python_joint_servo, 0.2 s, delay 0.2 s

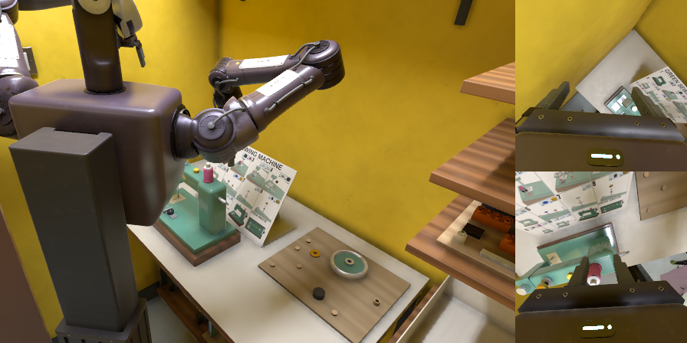R joints 136 50 -125 132 -73 23 -141, 367 -198 322, 0 0 -100, -80 -60 0, 42. L joints 147 27 -129 79 -74 34 137, 601 214 554, 39 -1 -92, -1 -100 1, 110. Torso joints 807. Base. Camera -601 -372 822, 87 7 -48, 10 -99 6
right.servo_j([2.381, 0.876, -2.179, 2.297, -1.280, 0.396, -2.460])
right.gripper.move(0.042)
left.servo_j([2.570, 0.468, -2.250, 1.383, -1.293, 0.591, 2.384])
left.gripper.move(0.110)
torso.move(0.807)
base.move(0.000, 0.000, 0.000)

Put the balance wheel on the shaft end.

right.servo_j([2.221, 1.042, -2.336, 2.280, -1.230, 0.116, -2.377])
left.servo_j([2.570, 0.471, -2.249, 1.388, -1.293, 0.589, 2.387])
